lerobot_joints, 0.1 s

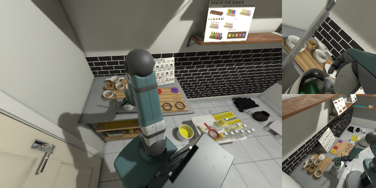R joints 18 24 144 -44 2, 503 -126 931, 32 -8 -94, 89 -31 33, 8, tips 17 30 107, 18 62 107, 6 44 65. Torso joints 649. Base. Head -39 49. Camera 0 123 1598, 51 -42 -75, -63 -77 0
{"j1.pos": 17.9, "j2.pos": 23.8, "j3.pos": 143.6, "j4.pos": -43.7, "j5.pos": 1.7, "grip.pos": 9, "thumb_x.pos": 17.0, "thumb_y.pos": 29.6, "thumb_z.pos": 106.6, "index_x.pos": 18.0, "index_y.pos": 61.9, "index_z.pos": 107.4, "middle_x.pos": 6.1, "middle_y.pos": 44.2, "middle_z.pos": 65.2, "t1.pos": 648.9, "forward.pos": 0.0, "left.pos": 0.0, "turn_left.pos": 0.0, "pan.pos": -39.4, "tilt.pos": 48.7}

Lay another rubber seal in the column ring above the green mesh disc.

{"j1.pos": 17.9, "j2.pos": 23.5, "j3.pos": 143.5, "j4.pos": -43.3, "j5.pos": 1.7, "grip.pos": 9, "thumb_x.pos": 18.0, "thumb_y.pos": 31.0, "thumb_z.pos": 105.8, "index_x.pos": 18.0, "index_y.pos": 63.9, "index_z.pos": 107.4, "middle_x.pos": 6.1, "middle_y.pos": 44.2, "middle_z.pos": 71.2, "t1.pos": 648.9, "forward.pos": -0.1, "left.pos": 0.0, "turn_left.pos": 0.0, "pan.pos": -39.4, "tilt.pos": 48.7}
